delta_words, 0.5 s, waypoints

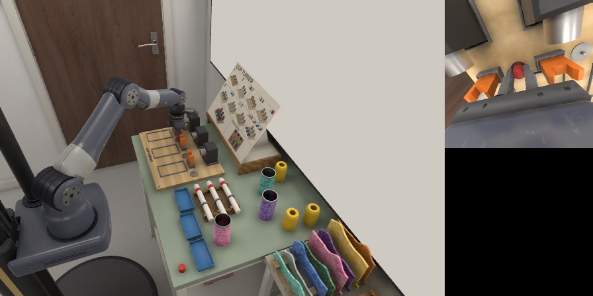R -171 938 1179, 0 100 0, 37 1 -93, 23. Base. Camera 977, 3 65 76, 100 -5 0

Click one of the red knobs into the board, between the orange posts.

R left 1 down 14 near 1 tipnear 1 tipright 1 close 23 B500500500
